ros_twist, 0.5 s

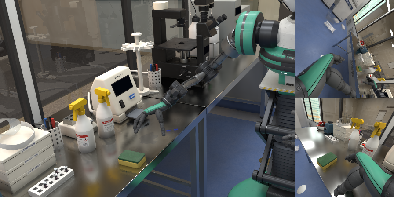R 515 -470 74, 51 12 -85, 47 -87 16, 96, tips 15 -12 123, 21 104 125, 4 106 125, -13 107 122, -28 104 102. L 501 76 220, -5 -99 -13, -93 -1 38, 96, tips 15 12 123, 21 -106 124, 4 -106 125, -13 -107 122, -28 -104 102. Camera 1524 229 764, -76 -52 -40, -54 84 -8

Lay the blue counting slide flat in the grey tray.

right_twist: {linear: {x: -0.193, y: 0.010, z: 0.004}, angular: {x: -0.10, y: 0.55, z: 0.40}}
right_gripper: {position: 0.096}
right_thumb: {thumb_x: 0.000, thumb_y: 0.000, thumb_z: 0.000}
right_index: {index_x: 0.000, index_y: 0.000, index_z: 0.000}
right_middle: {middle_x: 0.000, middle_y: 0.000, middle_z: 0.000}
right_ring: {ring_x: 0.000, ring_y: 0.000, ring_z: 0.000}
right_little: {little_x: 0.000, little_y: 0.000, little_z: 0.000}
left_twist: {linear: {x: 0.000, y: 0.000, z: 0.000}, angular: {x: 0.00, y: 0.00, z: 0.00}}
left_gripper: {position: 0.096}
left_thumb: {thumb_x: 0.000, thumb_y: 0.000, thumb_z: 0.000}
left_index: {index_x: 0.000, index_y: 0.000, index_z: 0.000}
left_middle: {middle_x: 0.000, middle_y: 0.000, middle_z: 0.000}
left_ring: {ring_x: 0.000, ring_y: 0.000, ring_z: 0.000}
left_little: {little_x: 0.000, little_y: 0.000, little_z: 0.000}
